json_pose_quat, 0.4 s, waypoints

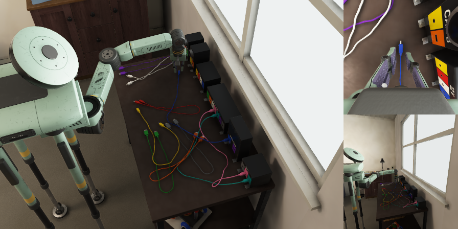R 771 335 56, 6 13 -99, 92 -39 0, 23. Base. Camera 276 -1103 1483, 19 61 -77, 95 -33 -3
{"arm": {"position": [0.771, 0.335, 0.056], "rotation": [0.039, -0.832, -0.550, -0.060], "gripper": 0.023}, "base": [0.000, 0.000, 0.000]}

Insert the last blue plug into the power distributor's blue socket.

{"arm": {"position": [0.772, 0.335, 0.025], "rotation": [0.034, -0.834, -0.548, -0.051]}}
